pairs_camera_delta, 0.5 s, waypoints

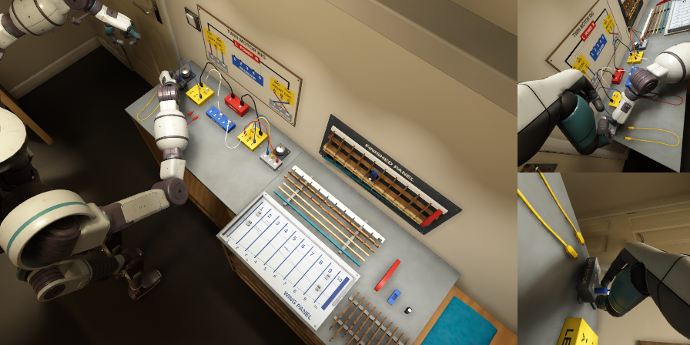R -394 -465 1757, 44 -28 86, -71 -69 14, 10, tips 21 38 152, 23 80 155, 9 56 81. L -547 -536 1462, 0 44 90, -100 2 0, 7, tips 24 -38 134, 27 -78 136, 9 -55 93. Base. Camera 1421, -1 -43 -90

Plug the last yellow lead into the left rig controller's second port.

R: position x=-5 y=+2 z=-7 grip=+4 thumb thumb_x=+0 thumb_y=-4 thumb_z=+0 index index_x=-1 index_y=+2 index_z=+0 middle middle_x=-1 middle_y=-2 middle_z=+12 | L: position x=+0 y=+0 z=+0 thumb thumb_x=+0 thumb_y=+0 thumb_z=+0 index index_x=+0 index_y=+1 index_z=+0 middle middle_x=+0 middle_y=+0 middle_z=+0 | base forward=+0 left=+0 turn_left=+0.0
